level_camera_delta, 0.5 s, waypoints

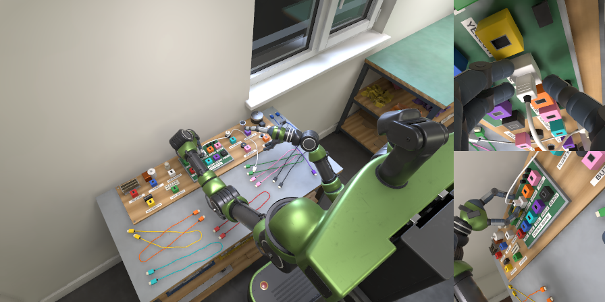R 121 971 814, -70 62 36, 63 77 -10, 126, tips 0 -75 145, 12 74 146, -12 74 146. L -155 1131 869, 30 94 14, -11 -11 99, 25, tips 0 21 145, 12 -22 147, -12 -20 147. Base. Camera 1995, -1 79 61, 100 2 0

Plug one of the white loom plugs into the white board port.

R500500500t500500500i500500500m500499500 L498491498500500500501t500499499i500499501m500500500 B500500500
